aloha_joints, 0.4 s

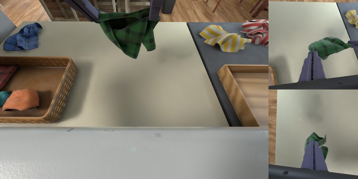R joints 140 20 -106 99 -63 82 -17, 448 -51 1004, 35 0 -94, -94 1 -35, 2. L joints 126 52 -94 113 113 -72 59, 448 112 1002, 34 -42 -84, -16 -91 39, 3. Torso joints 193. Base. Head 0 60. Camera 137 0 1145, 50 0 -87, 0 -100 0
[2.207, 0.904, -1.642, 1.971, 1.976, -1.248, 1.035, 0.02, 2.442, 0.350, -1.851, 1.721, -1.108, 1.426, -0.295, 0.02, 0.193, 0.000, 0.000, 0.000, 0.000, 1.046]

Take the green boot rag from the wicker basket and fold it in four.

[2.212, 0.923, -1.633, 2.014, 1.980, -1.253, 1.062, 0.04, 2.451, 0.362, -1.841, 1.764, -1.098, 1.425, -0.264, 0.00, 0.193, 0.000, 0.000, 0.000, -0.001, 1.045]
